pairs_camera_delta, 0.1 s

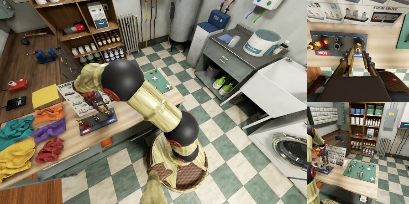R -386 53 791, 0 50 86, 85 -45 27, 29. Base. Camera 860, 1 -50 -87

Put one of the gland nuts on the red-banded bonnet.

position x=+3 y=-23 z=-29 rotation rx=-0.1 ry=+0.1 rz=+0.0 | base forward=+0 left=+0 turn_left=+0.0
